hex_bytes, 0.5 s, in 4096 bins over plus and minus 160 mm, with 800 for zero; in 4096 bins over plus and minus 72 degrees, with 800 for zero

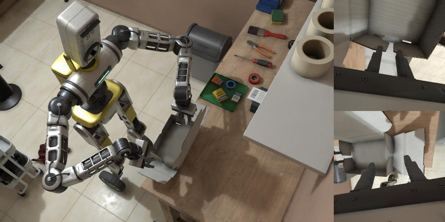R -180 1389 580, 47 87 13, -29 30 -91, 60. L -35 1484 827, 6 100 -4, -88 7 46, 29. Base. Camera 1560, -7 86 50, 100 9 0

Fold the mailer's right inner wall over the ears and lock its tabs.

809D2E61D90492C7AD739800800800800800800B76800800800
